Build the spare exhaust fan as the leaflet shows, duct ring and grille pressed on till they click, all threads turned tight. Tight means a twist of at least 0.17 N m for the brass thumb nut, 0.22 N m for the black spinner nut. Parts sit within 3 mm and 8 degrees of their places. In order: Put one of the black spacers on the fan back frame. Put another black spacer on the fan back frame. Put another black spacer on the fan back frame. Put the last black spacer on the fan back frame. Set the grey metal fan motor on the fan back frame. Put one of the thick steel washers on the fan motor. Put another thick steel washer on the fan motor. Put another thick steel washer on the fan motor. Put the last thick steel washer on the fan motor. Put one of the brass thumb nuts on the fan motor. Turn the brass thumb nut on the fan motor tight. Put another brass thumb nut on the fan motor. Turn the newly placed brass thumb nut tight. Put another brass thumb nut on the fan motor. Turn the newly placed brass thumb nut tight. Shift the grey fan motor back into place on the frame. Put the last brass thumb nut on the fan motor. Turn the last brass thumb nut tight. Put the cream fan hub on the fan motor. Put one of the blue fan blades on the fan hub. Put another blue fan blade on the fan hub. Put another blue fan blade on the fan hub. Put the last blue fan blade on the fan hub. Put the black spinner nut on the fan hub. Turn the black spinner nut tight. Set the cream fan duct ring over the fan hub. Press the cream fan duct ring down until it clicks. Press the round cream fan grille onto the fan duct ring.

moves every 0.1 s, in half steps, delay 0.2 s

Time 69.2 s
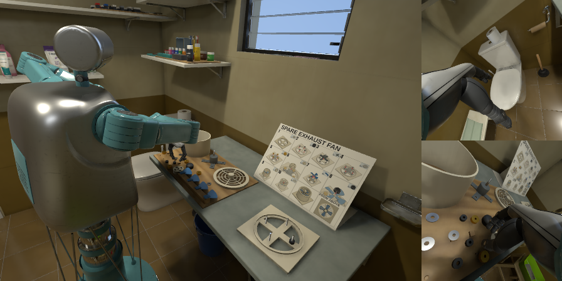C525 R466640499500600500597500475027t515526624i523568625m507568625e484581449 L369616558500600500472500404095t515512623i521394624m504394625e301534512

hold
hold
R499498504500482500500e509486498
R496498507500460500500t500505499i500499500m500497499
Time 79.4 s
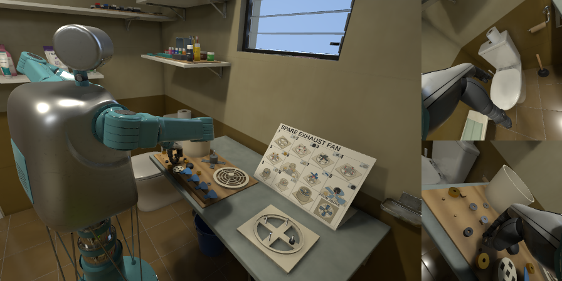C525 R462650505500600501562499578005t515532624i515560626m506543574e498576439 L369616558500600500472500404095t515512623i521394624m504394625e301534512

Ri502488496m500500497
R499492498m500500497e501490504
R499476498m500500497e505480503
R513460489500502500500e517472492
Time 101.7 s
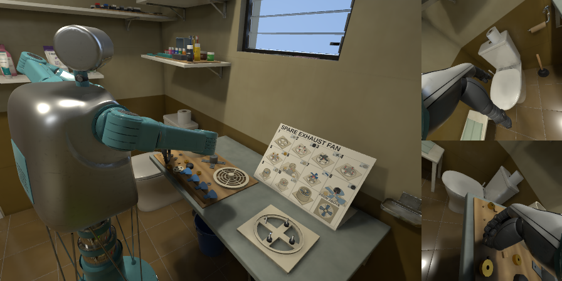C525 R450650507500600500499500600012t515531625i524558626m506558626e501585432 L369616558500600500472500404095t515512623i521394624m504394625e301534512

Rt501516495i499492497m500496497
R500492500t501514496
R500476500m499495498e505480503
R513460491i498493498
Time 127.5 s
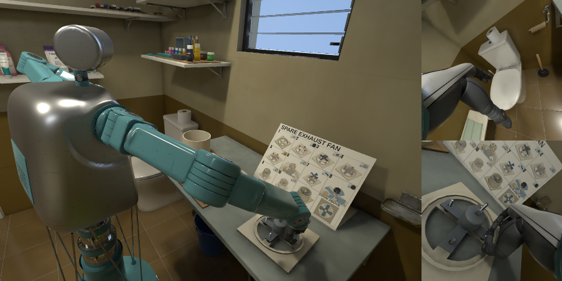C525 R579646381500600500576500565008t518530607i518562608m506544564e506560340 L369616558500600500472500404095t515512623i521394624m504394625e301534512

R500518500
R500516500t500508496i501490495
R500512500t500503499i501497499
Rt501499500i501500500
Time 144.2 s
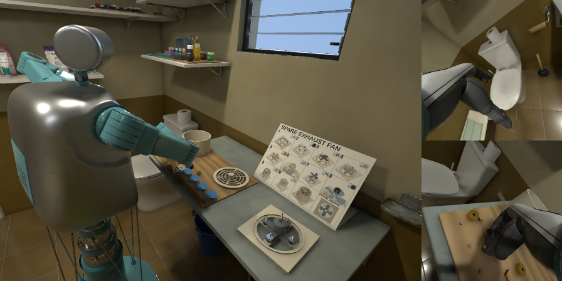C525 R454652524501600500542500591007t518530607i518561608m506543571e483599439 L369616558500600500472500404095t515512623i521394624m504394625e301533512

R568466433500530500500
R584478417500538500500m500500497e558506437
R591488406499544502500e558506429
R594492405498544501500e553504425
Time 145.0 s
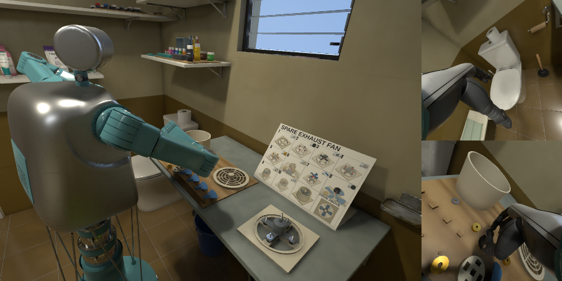C525 R482642497500600501576500565007t518531607i518561608m506544565e502599418 L369616558500600500471500404095t515512623i521394624m504394625e301533512

R596498405498544499500e530490419
R596498405498544499500e526486418
R594500405498544499500e521484421
R594500405498544499500e517480422
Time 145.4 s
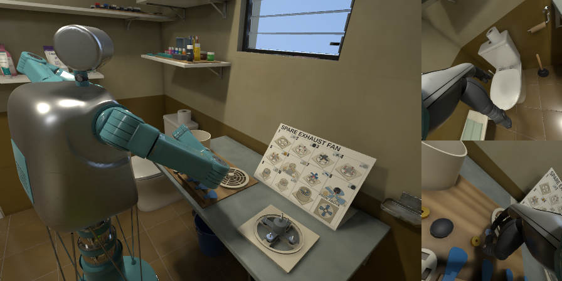C525 R502641477500600500593500538007t518531607i518561608m506545563e510597401 L369617558500600500472500404095t515512623i521394624m504394625e301533512

R595500407500544500500e514476425
R593500407500544500500e511474428
R594502405498544499500e507472434
R594502405498544499500e504472439
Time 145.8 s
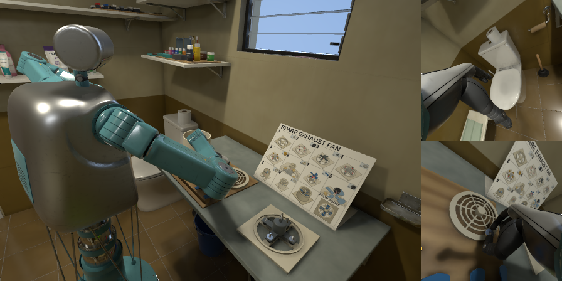C525 R522641458500600500600500507007t518531607i518561608m506545563e514593384 L369616558500600500472500404095t515512623i521394624m504394625e301533512

R595502407501542498500e502470447
R593504407501542498500
R593502407498544499500
R593504407498544499500
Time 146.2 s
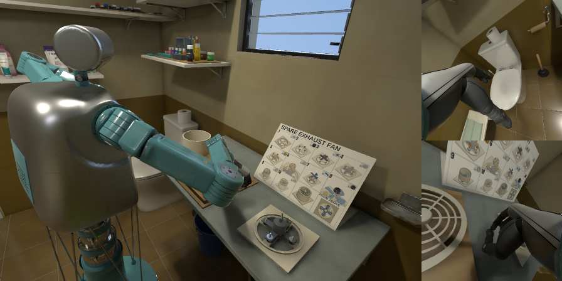C525 R542641438500600500597500475007t518531607i518561608m506545563e515587371 L369616558500600500472500404095t515512623i521394624m504394625e301533512

R595504407500544500500
R593506407500542500500
R585504413501540498500
R572504426499534498500e505492505
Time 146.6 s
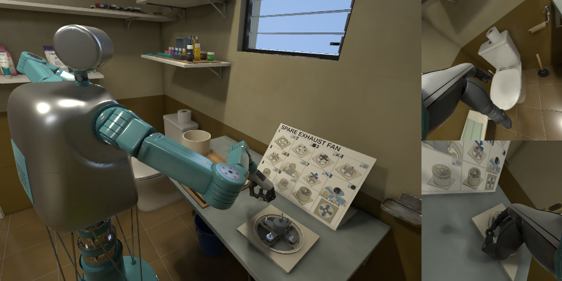C525 R562642418500600500584500446007t518531607i518561608m506545563e515583364 L369616558500600500472500404095t515512623i521394624m504394625e301533512

R554504446498524499500
R536502466498516499500
R519502482501510498500
R510500492
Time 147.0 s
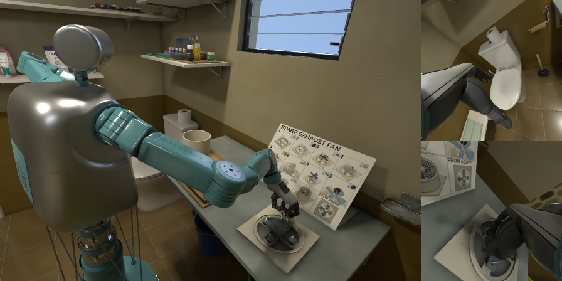C525 R577643402499600500568500427007t518531607i518561608m506545563e515581365 L369616558500600500472500404095t515512623i521394624m504394625e301533512

R505500495
hold
hold
hold
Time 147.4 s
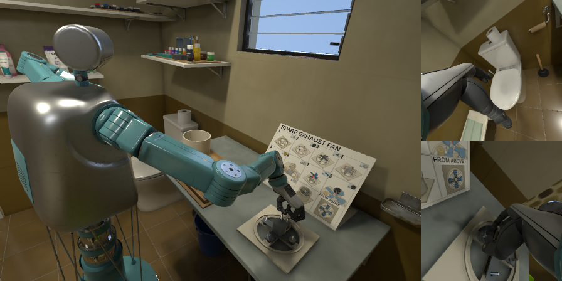C525 R580643400500600500565500424007t518531607i518561608m506545563e516582365 L369616558500600500472500404095t515512623i521394624m504394625e301533512

R499504498
R497508497
R499510498
R500508500
R500508500
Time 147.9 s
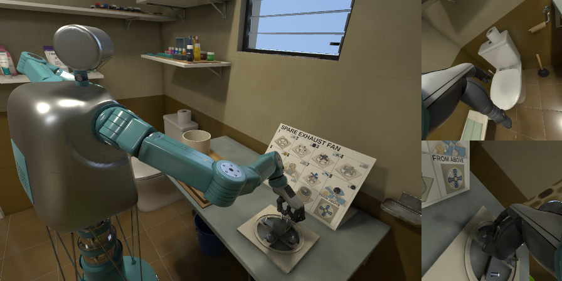C525 R580644399500600500565500424007t518531607i518561608m506545563e515582365 L369616558500600500472500404095t515512623i521394624m504394625e301533512

R500508500
hold
hold
hold
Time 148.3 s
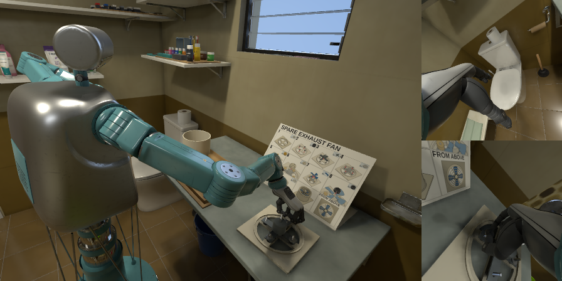C525 R580646399500600500565500424007t518531607i518561608m506545563e515582365 L369616558500600500472500404095t515512623i521394624m504394625e301533512

R500508500t500506497i502491496m500500501
R500514500t500510495i502488494
R500518500
R500516500t500508496i501490495m500500499
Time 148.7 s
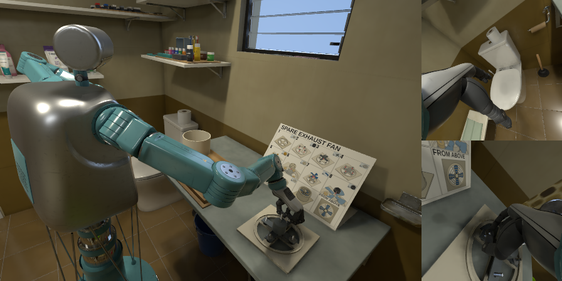C525 R580647399500600500565500424007t518531607i519561609m506545563e515583366 L369616558500600500472500404095t515512623i521394624m504394625e301533512

R500512500t500503499i501497499
R500506500t500499500i501500500m500500499
Rt500498500i500502500m500500501
R500498500t500497500i500503500m500500501
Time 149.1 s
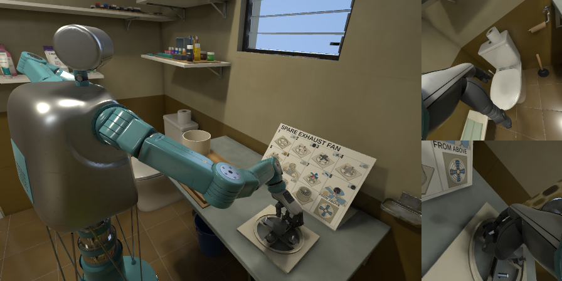C525 R580650399500600500565500424007t517531607i519561609m506545563e515584366 L369616558500600500472500404095t515512623i521394624m504394625e301533512

R500484500t500497500i500505500
R500462500t500496500i499506500m500499505
R499436502t500498499i499504499m500500506
R498418501i499502499m500500506
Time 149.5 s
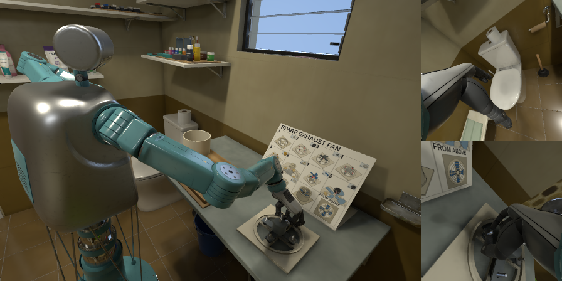C525 R580648399500600500565500424013t517527607i519565609m506545564e515584366 L369616558500600500472500404095t515512623i521394624m504394625e301533512

R495408503500498500500m500500506
R494406507500496500500
R491408512499492502500
R485408517499490502500m500500501e506466493
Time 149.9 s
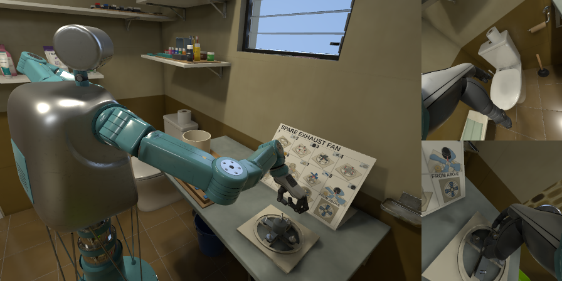C525 R579630400501600500566500425015t517526606i518568608m506544572e516578363 L369616558500600500472500404095t515512623i521394624m504394625e301533512

R478410527500484500500m500500501
R469412537500478500500
R452422557499466502500
R434436576499454502500
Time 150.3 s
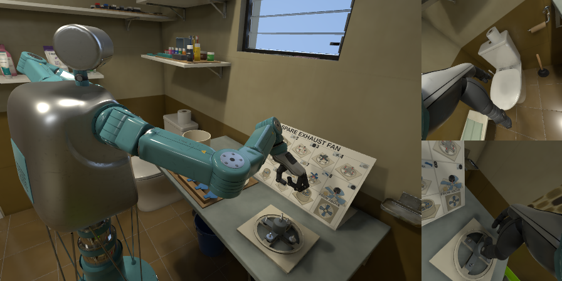C525 R576611404501600500573499431015t517526606i518568608m506544574e517571361 L369616558500600500472500404095t515512623i521394624m504394625e301533512

R422460591500444500500
R416482598500440500500
R415496601499438502500e509506529
R415500601499438502500
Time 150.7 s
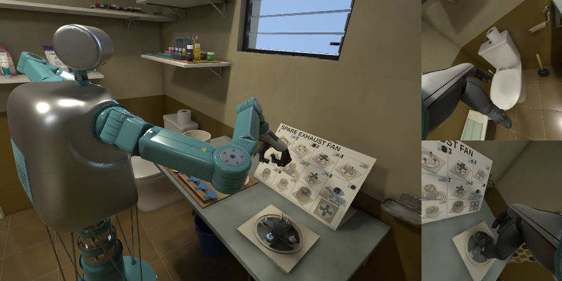C525 R561599421501600500592499460015t517526606i518568608m506544574e518569362 L369616558500600500472500404095t515512623i521394624m504394625e301534512

R412500603499438502500
R412500603501438502500
R415500601501438502500
R415500601502440501500
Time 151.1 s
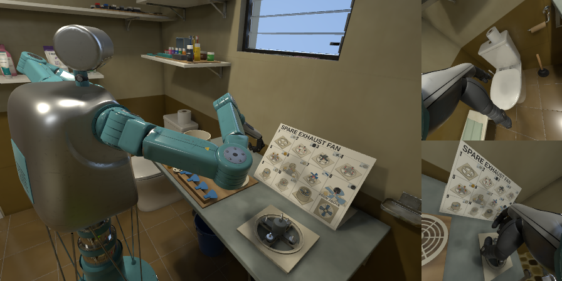C525 R543599442501600499600499504015t517526606i518568608m506544574e519572369 L369616558500600500472500404095t515512623i521394624m504394625e301533512

R413500601502440501500e505510568
R413500601500438500500
R415500600499438502500
R415500600501438502500
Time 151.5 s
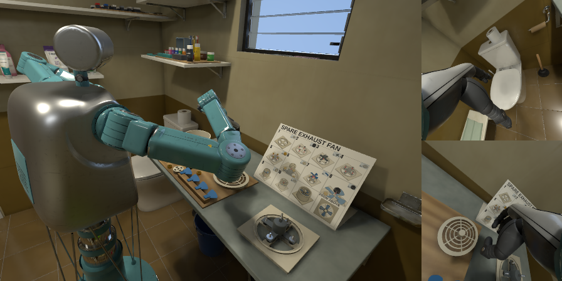C525 R525599463501600500588499547015t517526606i518568608m506544574e521575383 L369617558500600500472500404095t515512623i521394624m504394625e301534512

R415502601502438501500
R413502601502438501500
R413502601502440501500
R415502600500440500500
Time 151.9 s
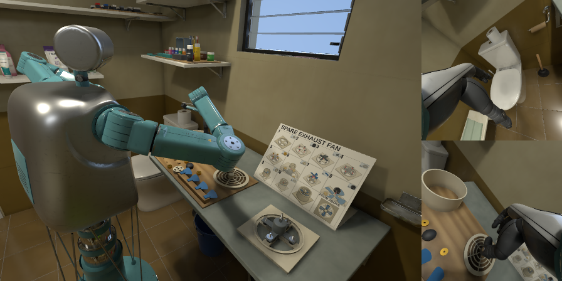C525 R507599484501600500559500581015t517526606i518568608m506544574e519578399 L369616558500600500472500404095t515512623i521394624m504394625e301533512

R415504600500438500500e470494581
R415506600501438502500e464490581
R415514600501440502500
R421526595502442501500
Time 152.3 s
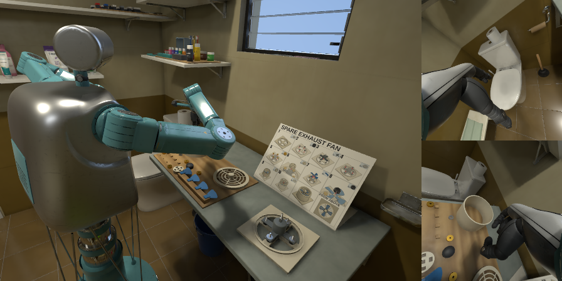C525 R488599505501600499518501598015t517526606i518568608m506544574e514578417 L369616558500600500472500404095t515512623i521394624m504394625e301533512

R433548579502452501500
R450566563502464501500
R466572543502474501500
R478570527502484501500
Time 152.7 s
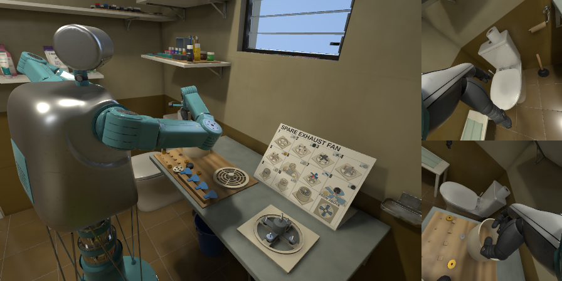C525 R472606523501600500479501598015t517526606i518568608m506544574e503578434 L369617558500600500472500404095t515512623i521394624m504394625e301534512

R487570517501490502500
R491572512500492500500
R493570511500494500500
R495570509
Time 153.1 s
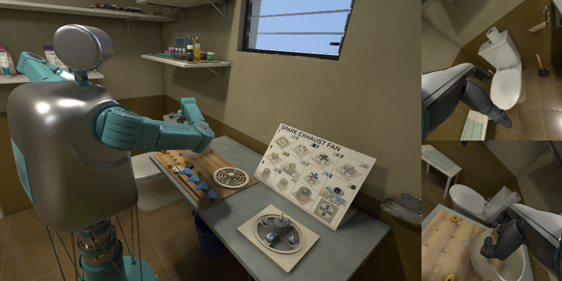C525 R468621529500600500468500595015t517526606i518568608m506544574e496583438 L369616558500600500472500404095t515512623i521394624m504394625e301533512

R497572503502498501500
R498570501
R500558500
R500544500500500500500
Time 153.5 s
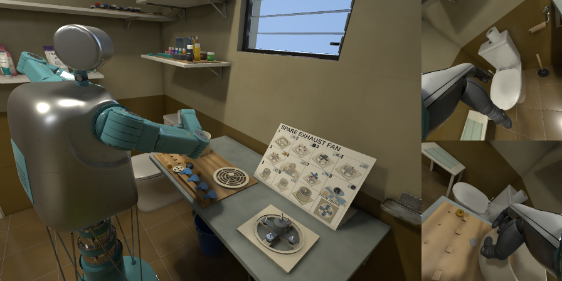C525 R467636530500600500465500594015t517526606i518568608m506544574e492590438 L369616558500600500472500404095t515512623i521394624m504394625e301533512

R500524500
R500508500
hold
hold
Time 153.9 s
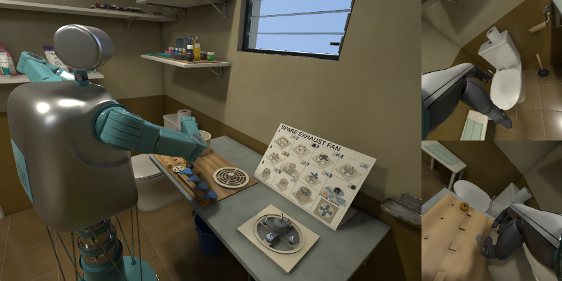C525 R467644530500600500465500594015t517526606i518568608m506544574e490594438 L369616558500600500472500404095t515512623i521394624m504394625e301533512

R500512500
R501526498
R501538498e496508499
R501542498
R504540499
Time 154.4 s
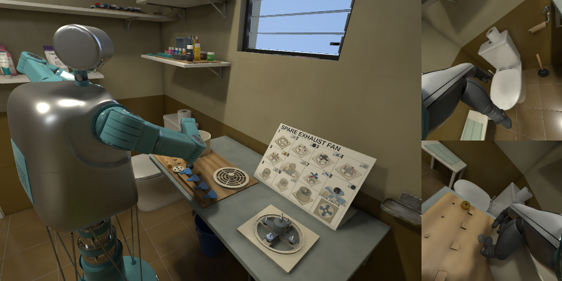C525 R466646530500600500465500594015t517526606i518568608m506544574e489595437 L369616558500600500472500404095t515512623i521394624m504394625e301533512

R501530498t500503500i500497500
R500518500t500505500i500495500
Ri500495500
R500502500i500495500
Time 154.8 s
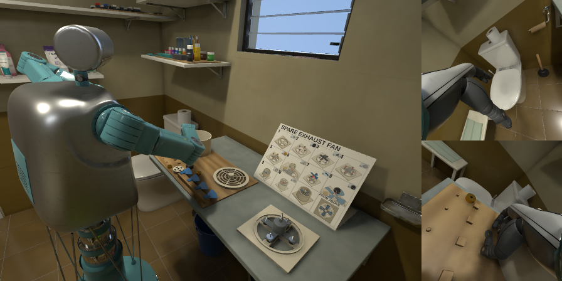C525 R467654530500600501465500594015t517526606i518568608m506544574e487597437 L369616558500600500472500404095t515512623i521394624m504394625e301533512

Rt500502500i500495500
Ri500495500
Rt500499499i500499499
Rt500502498i500498498m500500497
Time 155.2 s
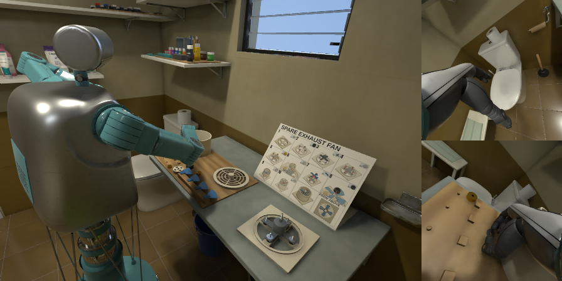C525 R466655530500600501465499594008t517530606i518562608m506544574e487597437 L369616558500600500472500404095t515512623i521394624m504394625e301533512

Ri501498498
Rt501504499i501496499m500500497
R500492500m500500497
R500476500m500500497
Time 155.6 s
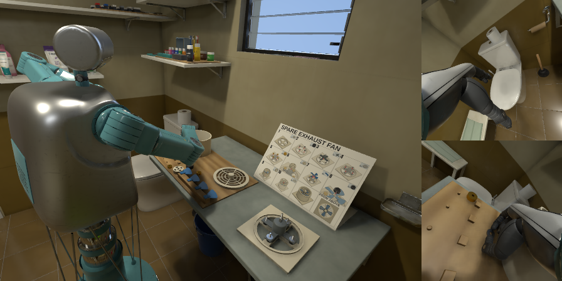C525 R467655530500600500465500594008t517530606i518562607m506544572e487597437 L369616558500600500472500404095t515512623i521394624m504394625e301533512

R502450501m500500497
R502426501
R501410498m500500497
R502406494498502499500
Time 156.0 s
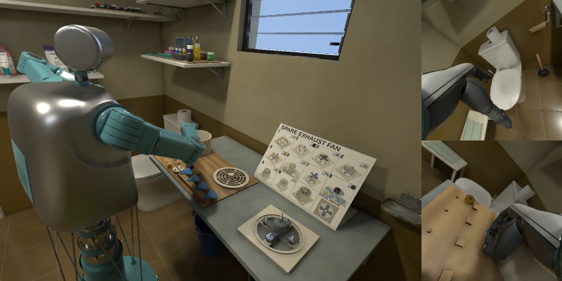C525 R467650530500600501465499594007t518531607i518562608m507544568e489596437 L369617558500600500472500404095t515512623i521394624m504394625e301533512

R505406489
R506406485500504500500m500500497
R510408478499506502500
R513410468499508502500e535460485
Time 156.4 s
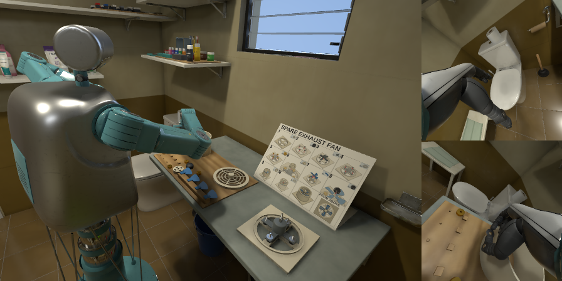C525 R467631528501600500466500594007t518531607i518562608m507544566e494589437 L369616558500600500472500404095t515512623i521394624m504394625e301533512

R522414450500512500500
R532420426498516499500
R544440404498522501500
R552468390499526502500
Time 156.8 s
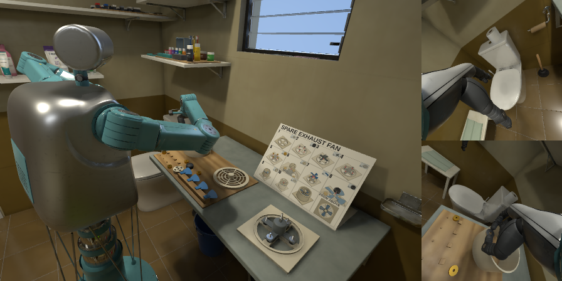C525 R470611521500600501472499596007t518531607i518562608m507544563e502581433 L369616558500600500472500404095t515512623i521394624m504394625e301533512

R558490383500528500500
R561498382498528499500
R564500385498528501500
R568500386498530501500
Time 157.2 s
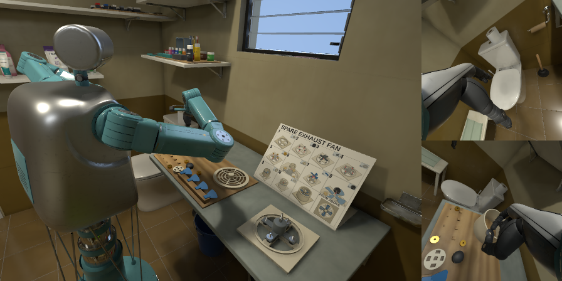C525 R481603500500600502489498599007t518531607i518562608m507544563e514581414 L369617558500600500471500404095t515512623i521394624m504394625e301533512

R574500387498530501500e518478370
R575502390498530501500
R576502392498528499500
R576502392498528499500
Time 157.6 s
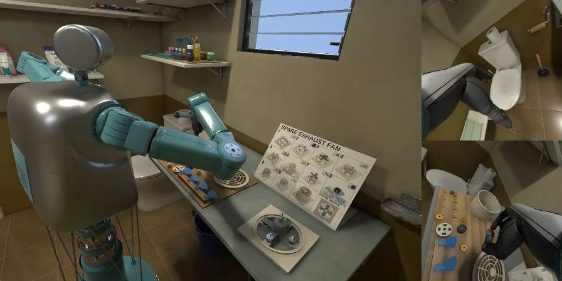C525 R495602476500600501511499599007t518531607i518562608m507544563e520579388 L369616558501600500472500404095t515512623i521394624m504394625e301533512

R578500393498530501500
R580500395498530501500
R583500398498528499500
R585502399498528499500
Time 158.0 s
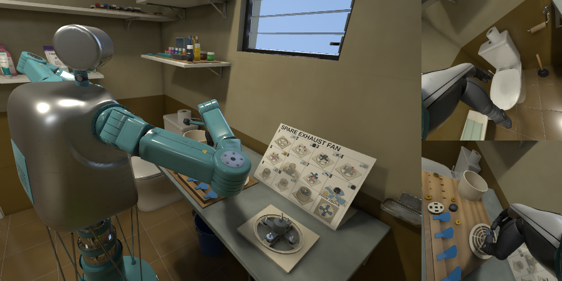C525 R511603453500600501532499595007t518531607i518562608m507544563e517570359 L369616558501600500472500404095t515512623i521394624m504394625e301533512

R586502401500530500500
R588502403500530500500e447430444
R593504407500528500500e455450459
R597508410500528500500e466466472
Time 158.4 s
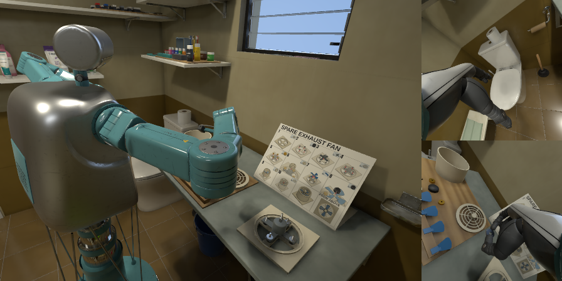C525 R529603432500600500551500586007t518531607i518562608m507544563e505552339 L369616558500600500472500404095t515512623i521394624m504394625e301533512

R593522415498528499500
R582546425499524498500
R565562443499520498500
R544566460498514499500
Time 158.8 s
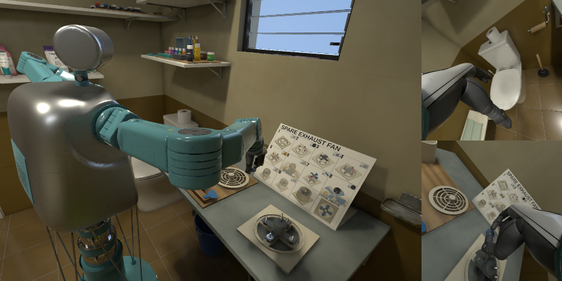C525 R549605413500600500567500574007t518531607i518562608m507544563e498544332 L369616558500600500472500404095t515512623i521394624m504394625e301533512

R527566476500508500500
R519566484501504498500
R513568489501504498500
R508568494
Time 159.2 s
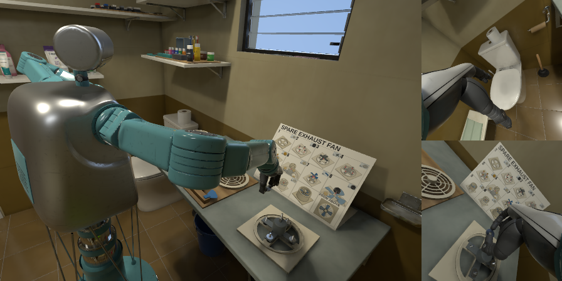C525 R559618404500600500575500566007t518531607i518562608m507544563e500546333 L369616558500600500472500404095t515512623i521394624m504394625e301533512

R505570495500502500500
R505568497
R502558499
R500542500
